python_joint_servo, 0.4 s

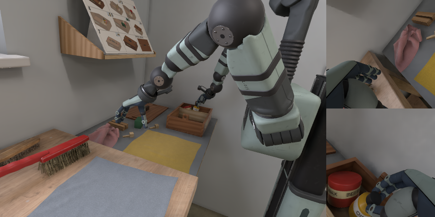R joints 152 16 -34 134 7 28 48, 392 -468 898, 37 8 -93, 26 -97 2, 16, tips 13 25 104, 21 55 105, 5 52 105, -8 37 47. L joints 152 34 35 121 45 1 -13, 495 202 987, 0 0 -100, -100 0 0, 81, tips 13 10 103, 18 -89 104, 3 -89 105, -11 -90 102. Torso joints 664. Base. Camera 188 735 1259, 33 -89 -32, -92 -38 10
right.servo_j([2.645, 0.274, -0.586, 2.333, 0.117, 0.489, 0.842])
right.gripper.move(0.016)
right.move_thumb(0.013, 0.025, 0.104)
right.move_index(0.021, 0.055, 0.105)
right.move_middle(0.005, 0.052, 0.105)
right.move_ring(-0.008, 0.037, 0.047)
left.servo_j([2.651, 0.588, 0.609, 2.116, 0.790, 0.018, -0.229])
left.gripper.move(0.081)
left.move_thumb(0.013, 0.010, 0.103)
left.move_index(0.018, -0.089, 0.104)
left.move_middle(0.003, -0.089, 0.105)
left.move_ring(-0.011, -0.090, 0.102)
torso.move(0.664)
base.move(0.000, 0.000, 0.000)

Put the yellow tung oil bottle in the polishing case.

right.servo_j([2.525, 0.117, -0.490, 2.299, 0.271, 0.389, 0.978])
right.gripper.move(0.001)
right.move_thumb(0.015, 0.046, 0.096)
right.move_index(0.018, 0.041, 0.100)
right.move_middle(0.005, 0.045, 0.102)
left.servo_j([2.654, 0.588, 0.610, 2.120, 0.792, 0.018, -0.226])
base.move(0.000, 0.000, -0.001)
